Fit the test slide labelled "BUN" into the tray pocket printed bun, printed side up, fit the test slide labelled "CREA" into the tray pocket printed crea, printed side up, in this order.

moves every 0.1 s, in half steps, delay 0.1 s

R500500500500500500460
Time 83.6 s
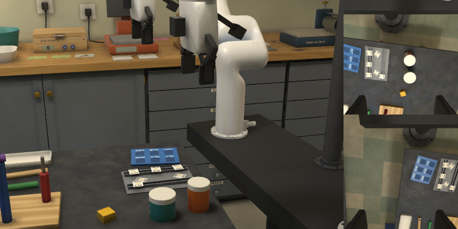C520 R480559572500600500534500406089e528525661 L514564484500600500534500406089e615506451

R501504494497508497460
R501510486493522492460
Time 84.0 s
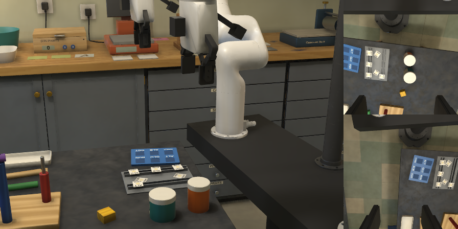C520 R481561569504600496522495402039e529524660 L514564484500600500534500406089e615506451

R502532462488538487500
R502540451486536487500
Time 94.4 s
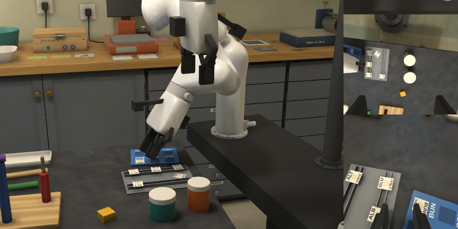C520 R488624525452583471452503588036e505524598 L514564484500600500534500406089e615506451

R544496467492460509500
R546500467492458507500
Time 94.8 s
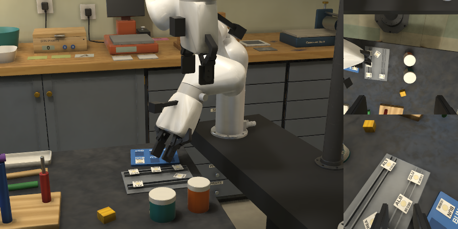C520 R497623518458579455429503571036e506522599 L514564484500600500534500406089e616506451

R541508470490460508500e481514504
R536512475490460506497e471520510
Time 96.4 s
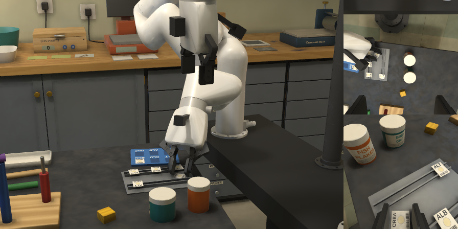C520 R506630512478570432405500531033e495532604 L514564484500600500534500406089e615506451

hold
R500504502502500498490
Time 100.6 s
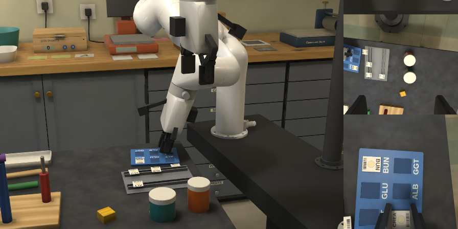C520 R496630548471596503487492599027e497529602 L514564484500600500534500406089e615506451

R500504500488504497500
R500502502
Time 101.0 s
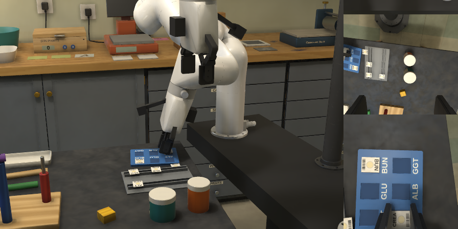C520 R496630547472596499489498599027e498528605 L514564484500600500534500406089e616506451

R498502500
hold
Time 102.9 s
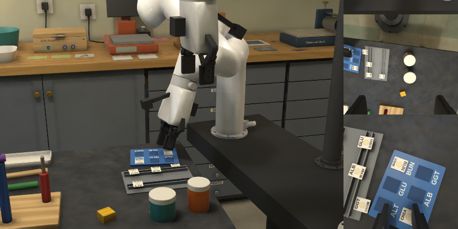C520 R497625543470592476450507586032e499526618 L514564484500600500534500406089e616506451

R509494477488462508500e490512537
R507496477488462508500e490514539
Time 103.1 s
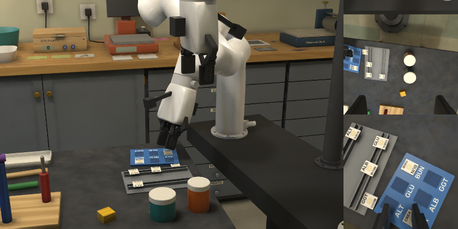C520 R498624540471590468439508578032e498527622 L514564484500600500534500406089e616506451

R509496477488462508500e492514539
R509496477489462506500e492516539
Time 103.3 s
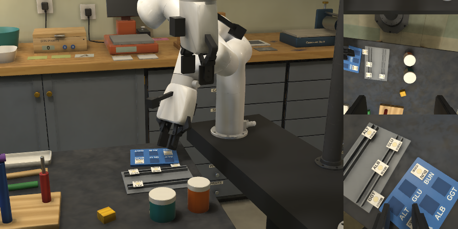C520 R499624538474588461428509569032e497528625 L514564484500600500534500406089e616506451

R509498477489462506500e492518539
R509500477488460508500e492520539
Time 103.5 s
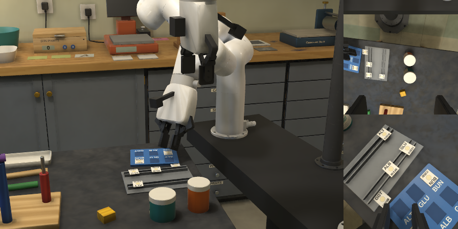C520 R499623536478586454419510558032e496530629 L514564484500600500534500406089e616506451

R509502477486460507500
R509502479486462507500
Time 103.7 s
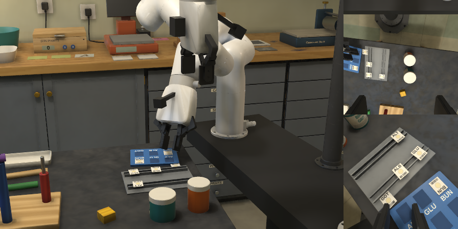C520 R500624533482584448412510546032e496532632 L514564484500600500534500406089e616506451

R509504479489462506500e497516532
R509506479489462506500e498516530
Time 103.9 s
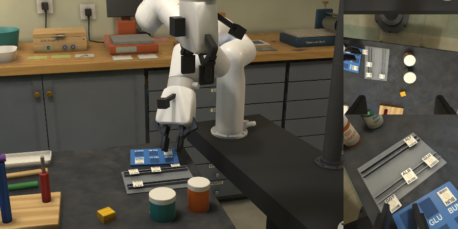C520 R501624531487581442406509533032e496533635 L514564484500600500534500406089e616506451

R506508481488462508500e500512527
R507510485488462508500e507504524
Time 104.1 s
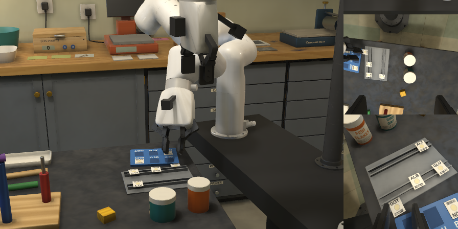C520 R502625529494578438402508520032e496534638 L514564484500600500534500406089e616506451

R504510489489462506500e516490520
R504510493489460506500e539460508
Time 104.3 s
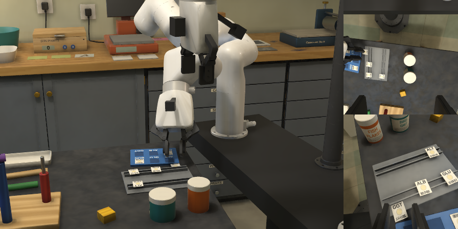C520 R503626528500576435400505506032e497534640 L514564484500600500534500406089e616506451

R501508494489460506500e579418486
R501506496489464506500e597406470
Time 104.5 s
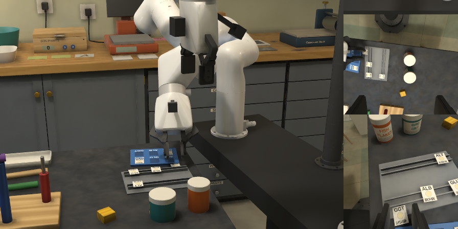C520 R503627527507573432400503492032e503527639 L514564484500600500534500406089e615506451

R503506503495476503500e569436472
Re529476490
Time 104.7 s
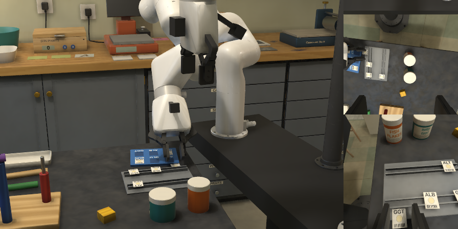C520 R504627526514571431402500480032e511520636 L514564484500600500534500406089e615506451

hold
hold
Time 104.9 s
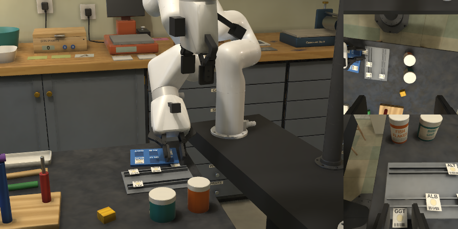C520 R504627527515571431402500478032e512519636 L514564484500600500534500406089e615506451

hold
R498508500498500500500
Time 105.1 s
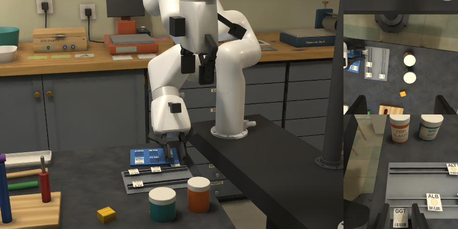C520 R504627527515571431402500478032e512519636 L514564484500600500534500406089e615506451

R500516502
R500520502
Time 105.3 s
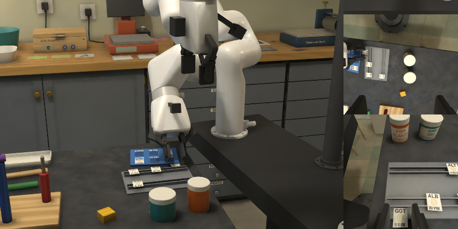C520 R503628527515570431402500478032e508523637 L514564484500600500534500406089e616506451

R502514500
R500508498
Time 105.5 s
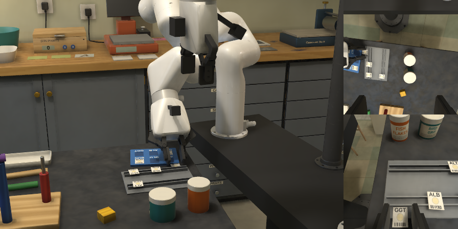C520 R504630527516570430402500478032e504526638 L514564484500600500534500406089e616506451

R500504500502500500500
hold
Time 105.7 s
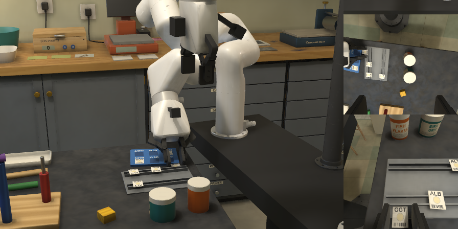C520 R503631527516570431402500478032e504526638 L514564484500600500534500406089e616506451

hold
hold
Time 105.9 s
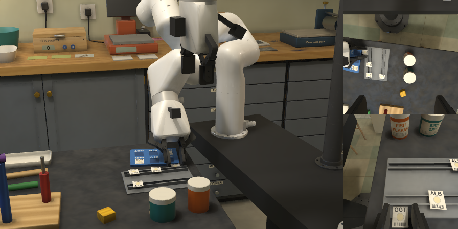C520 R503631527515571431402500478032e504525637 L514564484500600500534500406089e615506451

R500500498500500500490
hold
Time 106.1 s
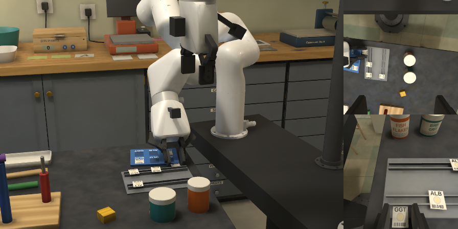C520 R503631527515571431402500478032e504525637 L514564484500600500534500406089e615506451

hold
R498500498500500500493
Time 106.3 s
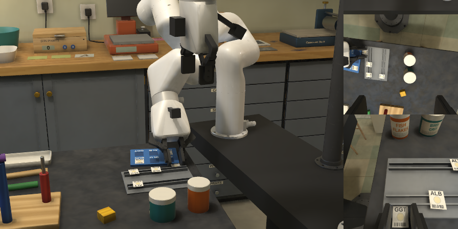C520 R504631527516571431402500478024e505525637 L514564484500600500534500406089e616506451

hold
R500500498
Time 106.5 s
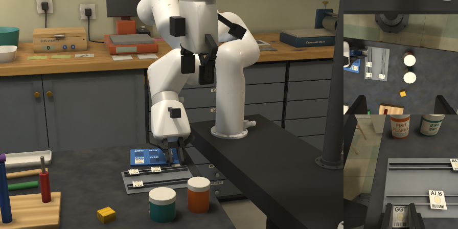C520 R503631527516571431402500478023e505524637 L514564484500600500534500406089e615506451

hold
hold
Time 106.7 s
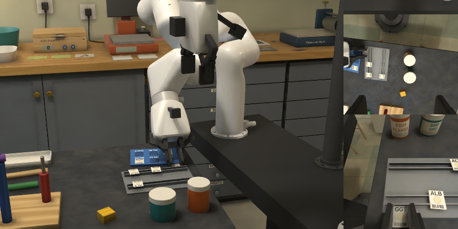C520 R503631527516571431402500478023e505525637 L514564484500600500534500406089e616506451

R500496500
R500492500
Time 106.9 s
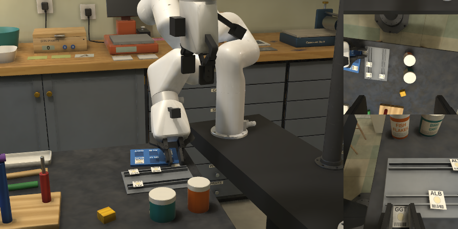C520 R503631527516571431402500478023e505524637 L514564484500600500534500406089e615506451

R498486502
R500484502e536472494
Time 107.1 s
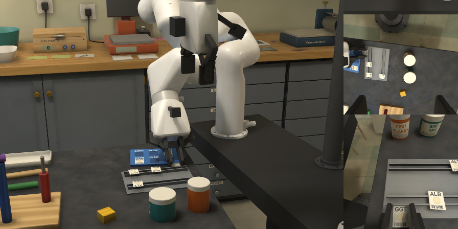C520 R504630527516571431402500478023e508522636 L514564484500600500534500406089e615506451

R504484493e524480491
R506490483e501496488
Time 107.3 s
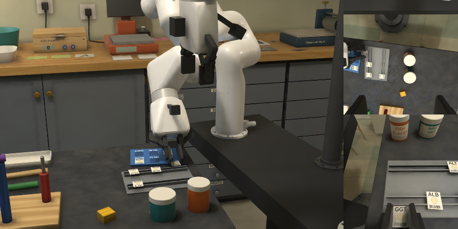C520 R504628527516571431402500478023e511519635 L514564484500600500534500406089e615506451

R504496474e477510485
R506502471e458526485
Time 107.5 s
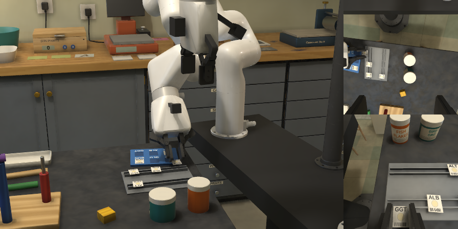C520 R504627525516571431402500478023e510520634 L514564484500600500534500406089e615506451

R503506478e453534492
R503508486e460532497
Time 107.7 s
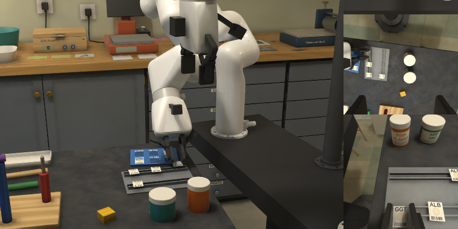C520 R505627522516571431402500478023e505523633 L514564484500600500534500406089e615506451

R501506494e469526501
R500504498e481518502
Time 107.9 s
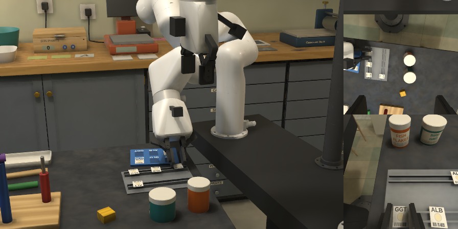C520 R505628521516571431402500478023e502526633 L514564484500600500534500406089e616506451

R502502500e489510502
R502502502500500500500e496504499
